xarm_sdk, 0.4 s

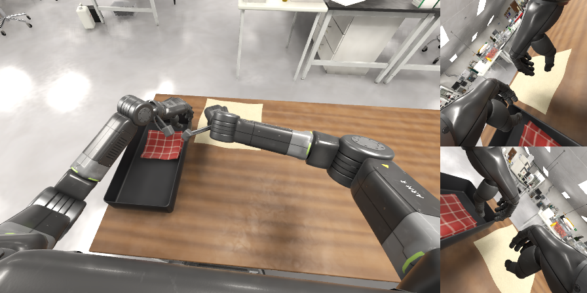R 526 79 116, 25 -2 -97, 90 37 23, 27, tips 15 26 124, 21 67 125, 4 68 125, -13 68 121, -27 71 109. L 543 191 118, 25 -5 -97, -77 59 -23, 26, tips 15 -27 124, 21 -67 125, 4 -68 125, -13 -68 122, -27 -70 109. Base. Head 6 54. Camera 66 10 650, 58 6 -82, 10 -100 0
right.set_servo_cartesian([526.4, 78.6, 116.3, 166.8, 6.3, 110.8])
right.set_gripper_position(237)
right.move_thumb(15.0, 25.9, 124.1)
right.move_index(21.2, 67.4, 125.3)
right.move_middle(4.3, 67.9, 124.7)
right.move_ring(-12.7, 68.1, 121.5)
right.move_little(-27.3, 70.6, 109.1)
left.set_servo_cartesian([542.6, 191.5, 117.9, -166.4, 6.2, -125.9])
left.set_gripper_position(230)
left.move_thumb(15.0, -26.5, 124.2)
left.move_index(21.0, -67.4, 125.1)
left.move_middle(4.2, -67.7, 125.4)
left.move_ring(-12.6, -68.2, 121.8)
left.move_little(-27.4, -70.4, 108.9)
base.move(0.0, 0.0, 0.0)
head.move(5.7, 54.3)

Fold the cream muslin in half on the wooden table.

right.set_servo_cartesian([559.7, 30.5, 113.1, 169.6, 3.8, 106.6])
right.set_gripper_position(371)
right.move_thumb(15.0, 18.2, 124.1)
right.move_index(21.2, 75.0, 125.2)
right.move_middle(4.3, 75.1, 124.7)
right.move_ring(-12.7, 75.6, 121.4)
right.move_little(-27.2, 78.0, 109.0)
left.set_servo_cartesian([581.5, 174.8, 117.2, -169.4, 3.8, -117.2])
left.set_gripper_position(369)
left.move_thumb(15.1, -18.4, 124.2)
left.move_index(21.0, -75.1, 125.1)
left.move_middle(4.2, -75.1, 125.4)
left.move_ring(-12.6, -75.7, 121.7)
left.move_little(-27.4, -78.1, 108.8)
base.move(-0.1, 0.0, 0.0)
